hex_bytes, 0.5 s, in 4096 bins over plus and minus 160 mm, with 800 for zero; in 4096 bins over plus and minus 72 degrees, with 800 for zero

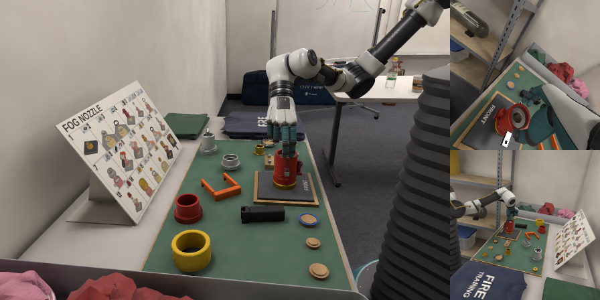R 163 346 761, 2 100 -3, -11 -3 -99, 56, tips 15 11 124, 24 82 126, 7 82 125, -10 40 65, -21 39 59. Base. Camera 490, -1 42 91, 100 2 0

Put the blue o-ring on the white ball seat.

928B9B7BA8127FA8105CF7FF7D88007FF81F8008018227FF80080080C800800800800800800
